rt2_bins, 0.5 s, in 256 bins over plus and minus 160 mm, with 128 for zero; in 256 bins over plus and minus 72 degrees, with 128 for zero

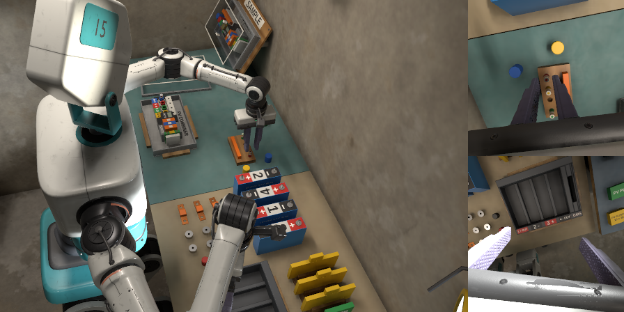R 289 -330 267, 0 0 -100, -42 -91 0, 128. L 542 211 70, 0 0 -100, -100 3 0, 24. Base. Camera 114 -748 1187, 24 62 -75, 95 -30 6

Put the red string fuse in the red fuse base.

0 128 128 128 128 128 128 0 128 129 116 128 128 128 206 128 128 128
